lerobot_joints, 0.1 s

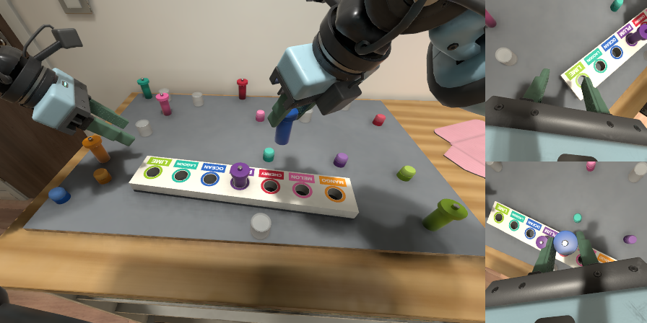R joints 129 23 -67 107 -97 91 45, 507 -7 186, 37 32 -87, 63 -78 -2, 35. L joints 109 76 -56 119 -79 75 -4, 490 298 128, 37 -44 -82, -75 -66 2, 55. Torso joints 326. Base. Head 10 46. Camera 219 14 367, 68 12 -72, 17 -98 0
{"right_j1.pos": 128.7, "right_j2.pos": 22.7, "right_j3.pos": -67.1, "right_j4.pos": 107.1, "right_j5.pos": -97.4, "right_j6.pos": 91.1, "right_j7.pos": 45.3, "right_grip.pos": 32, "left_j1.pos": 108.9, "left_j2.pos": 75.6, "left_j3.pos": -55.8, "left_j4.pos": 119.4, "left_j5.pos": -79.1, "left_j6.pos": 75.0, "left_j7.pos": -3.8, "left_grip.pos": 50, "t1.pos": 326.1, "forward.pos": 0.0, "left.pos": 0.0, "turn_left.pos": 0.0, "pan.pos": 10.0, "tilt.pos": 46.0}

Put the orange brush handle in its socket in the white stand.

{"right_j1.pos": 129.7, "right_j2.pos": 16.6, "right_j3.pos": -67.4, "right_j4.pos": 107.8, "right_j5.pos": -97.4, "right_j6.pos": 91.1, "right_j7.pos": 48.9, "right_grip.pos": 0, "left_j1.pos": 108.0, "left_j2.pos": 78.5, "left_j3.pos": -55.2, "left_j4.pos": 116.5, "left_j5.pos": -79.0, "left_j6.pos": 76.4, "left_j7.pos": -6.1, "left_grip.pos": 50, "t1.pos": 326.1, "forward.pos": -0.2, "left.pos": -0.1, "turn_left.pos": 0.0, "pan.pos": 10.0, "tilt.pos": 45.9}
